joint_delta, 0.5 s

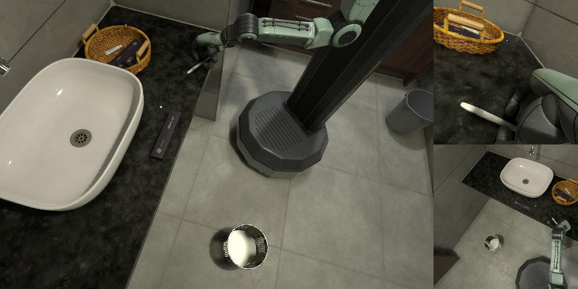R joints 22 -7 105 -26 -65 62, 491 -234 752, 25 1 -97, 25 -97 5, 9, tips 23 36 128, 24 76 130, 8 53 90, -13 48 80. Torso joints 648. Camera 841 397 1485, -27 -34 -90, -87 49 8

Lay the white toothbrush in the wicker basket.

R499499501498499501491t500504501i501490500m500500500r500500499
